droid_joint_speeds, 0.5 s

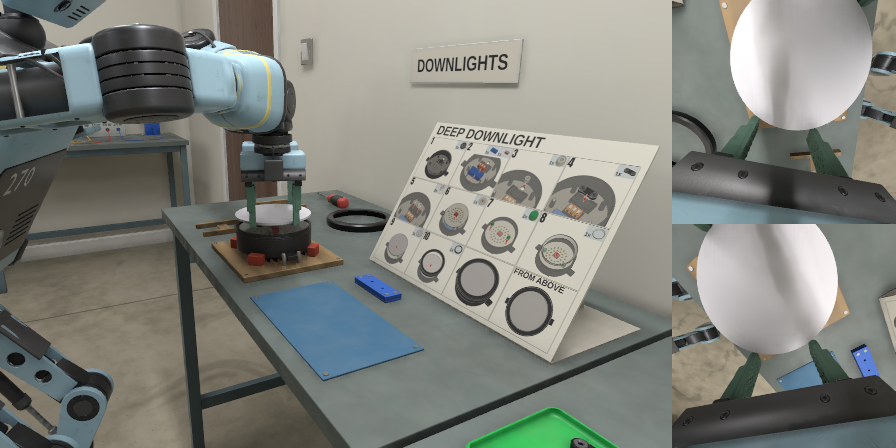R joints 130 21 -101 89 -81 84 157, 536 -74 100, 0 -2 -100, 100 0 0, 67. L joints 142 17 -118 90 -69 71 154, 536 76 100, 1 2 -100, -100 0 -1, 66. Torso joints 361. Base. Camera 512 -928 335, 15 95 -28, 99 -16 1

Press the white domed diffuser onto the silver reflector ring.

[-0.01, 0.00, -0.01, 0.01, -0.01, -0.01, 0.00, 0.40, -0.01, 0.00, -0.01, 0.01, -0.01, -0.01, 0.01, 0.40, 0.000, 0.000, 0.000, 0.000]
